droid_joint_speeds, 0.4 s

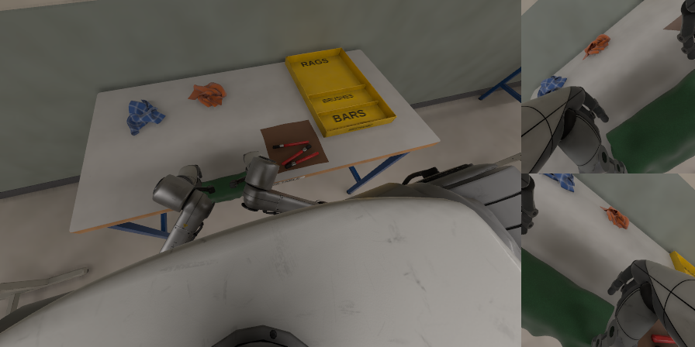R joints 5 18 -56 128 -19 -99 59, 411 -81 841, -2 0 -100, 100 -7 -2, 47, tips 11 7 134, 17 95 136, 7 47 80, -11 43 71. L joints -1 18 -45 130 -13 -90 42, 424 121 839, -2 0 -100, -100 7 2, 45, tips 12 -9 134, 16 -92 136, 7 -47 80, -11 -43 71. Torso joints 786. Base. Camera 112 -19 1463, 42 -14 -90, -31 -95 0

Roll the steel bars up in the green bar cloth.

[-0.04, 0.02, -0.01, -0.08, -0.02, 0.11, 0.04, 0.54, 0.000, 0.000, 0.000, 0.000, 0.000, 0.000, 0.000, 0.000, 0.000, 0.000, 0.000, 0.000, -0.04, 0.01, -0.01, -0.09, -0.02, 0.12, 0.02, 0.57, 0.000, 0.000, 0.000, 0.000, 0.000, 0.000, 0.000, 0.000, 0.000, 0.000, 0.000, 0.000, -0.001, 0.000, 0.000, 0.000]
